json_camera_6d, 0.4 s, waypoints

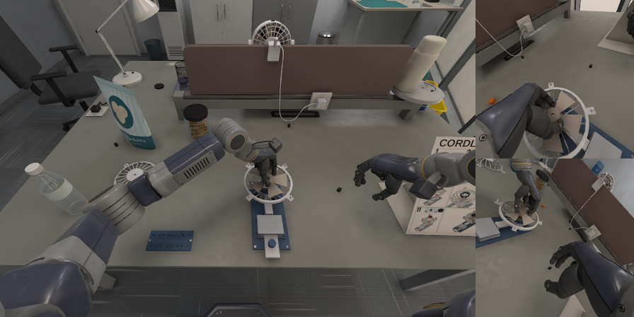R 342 78 534, 0 67 74, -42 -67 61, 34, tips 15 22 125, 24 71 125, 6 71 125, -10 40 66, -21 39 60. L 105 66 652, 25 86 45, -53 51 -68, 12, tips 16 -28 124, 15 -66 125, 7 -44 66, -10 -42 58, -21 -41 53. Base. Head 0 48. Camera 622, 0 -67 -74
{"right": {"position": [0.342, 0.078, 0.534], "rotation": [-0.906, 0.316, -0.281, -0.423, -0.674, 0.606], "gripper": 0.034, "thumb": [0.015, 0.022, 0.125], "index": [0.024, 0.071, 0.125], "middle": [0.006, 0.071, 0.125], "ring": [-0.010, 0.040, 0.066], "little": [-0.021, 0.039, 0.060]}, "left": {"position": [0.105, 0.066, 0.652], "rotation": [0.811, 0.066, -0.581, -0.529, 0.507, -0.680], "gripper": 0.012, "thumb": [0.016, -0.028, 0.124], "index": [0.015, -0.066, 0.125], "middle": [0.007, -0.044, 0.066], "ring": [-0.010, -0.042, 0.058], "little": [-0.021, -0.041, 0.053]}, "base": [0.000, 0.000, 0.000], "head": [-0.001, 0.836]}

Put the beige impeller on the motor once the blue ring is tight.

{"right": {"position": [0.342, 0.078, 0.534], "rotation": [-0.906, 0.316, -0.281, -0.423, -0.673, 0.606], "gripper": 0.034, "thumb": [0.015, 0.023, 0.124], "index": [0.024, 0.071, 0.125], "middle": [0.006, 0.071, 0.125], "ring": [-0.010, 0.040, 0.066], "little": [-0.021, 0.039, 0.059]}, "left": {"position": [0.105, 0.073, 0.661], "rotation": [0.811, 0.066, -0.581, -0.529, 0.507, -0.680], "gripper": 0.000, "thumb": [0.016, -0.033, 0.123], "index": [0.016, -0.061, 0.124], "middle": [0.007, -0.044, 0.066], "ring": [-0.010, -0.042, 0.059], "little": [-0.021, -0.041, 0.053]}, "base": [0.000, 0.000, 0.000], "head": [-0.003, 0.836]}
